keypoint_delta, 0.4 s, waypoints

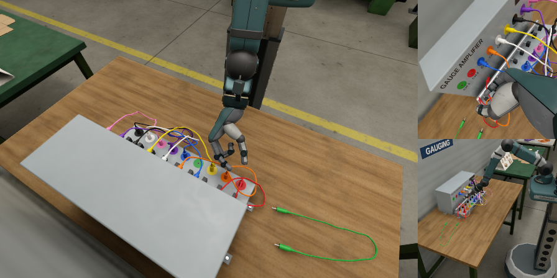R 62 447 224, 41 46 -79, -80 60 -7, 16, tips 15 25 124, 15 69 125, 6 43 74. Camera 1447, -1 83 55, 100 1 0

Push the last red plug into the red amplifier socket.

R503484486513536534515521524t500500500i501500500m500500500
